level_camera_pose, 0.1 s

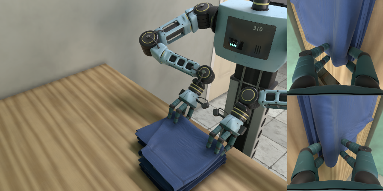R 125 705 862, -56 71 -42, -55 -70 -45, 27, tips 18 -21 130, 19 22 131, -19 21 131, -19 -22 131. L 252 705 693, -56 71 -42, 57 70 43, 26, tips 19 21 130, 19 -21 131, -19 -22 130, -19 20 131. Base. Camera 778, -1 56 83, 100 1 0
R531676466444571458445430455027t500500500i500500500m500500500r500500500 L563676423444571458557570543026t500500500i500500500m500500500r500500500 B500500500

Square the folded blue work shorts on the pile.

R531676465445572458444431454043t500489500i500505500m500507500r500494500 L563676423444572459558569543043t499511501i500494500m500495500r500507500
